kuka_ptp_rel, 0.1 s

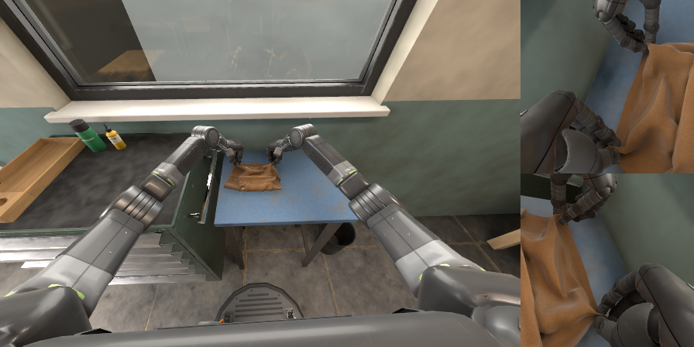R joints 54 17 -46 62 52 -61 -13, 620 -97 41, -1 0 -100, 77 64 -1, 0, tips 18 43 123, 21 58 125, 4 47 125, -13 48 122, -27 50 110. L joints 57 14 -49 55 59 -59 -22, 628 71 39, 0 0 -100, -69 72 0, 0, tips 14 -38 125, 21 -50 125, 4 -50 126, -12 -47 122, -28 -49 109. Torso joints 363. Base. Head -3 49. Camera 74 -4 600, 65 -3 -76, -5 -100 0

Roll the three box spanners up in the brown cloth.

R: PTP_REL {A1 -0.67, A2 1.55, A3 0.22, A4 4.58, A5 -0.45, A6 -2.04, A7 2.47}
L: PTP_REL {A1 -0.58, A2 1.82, A3 0.14, A4 4.91, A5 -0.59, A6 -1.98, A7 2.82}
